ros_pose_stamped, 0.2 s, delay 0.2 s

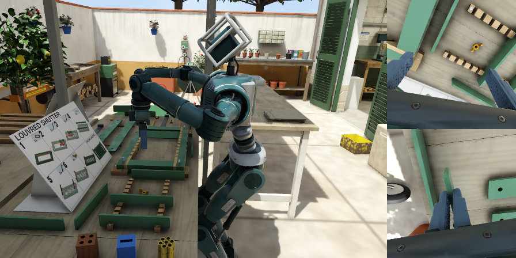R 561 -437 94, 0 1 -100, -12 99 1, 7. L 375 382 186, 0 0 -100, -27 96 0, 110. Base. Camera 172 1317 569, 2 -94 -34, -100 -3 3
right_pose: {position: {x: 0.5611, y: -0.4372, z: 0.0937}, orientation: {x: -0.060, y: 0.998, z: 0.007, w: 0.002}}
right_gripper: {position: 0.0067}
left_pose: {position: {x: 0.3749, y: 0.3824, z: 0.1860}, orientation: {x: 0.135, y: -0.991, z: 0.000, w: 0.001}}
left_gripper: {position: 0.1100}
base: {forward: 0.0000, left: 0.0000, turn_left: 0.000}

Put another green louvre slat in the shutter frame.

right_pose: {position: {x: 0.5398, y: -0.3812, z: 0.1346}, orientation: {x: -0.318, y: 0.946, z: 0.063, w: 0.011}}
right_gripper: {position: 0.0000}
left_pose: {position: {x: 0.3748, y: 0.3825, z: 0.1864}, orientation: {x: 0.135, y: -0.991, z: 0.000, w: 0.001}}
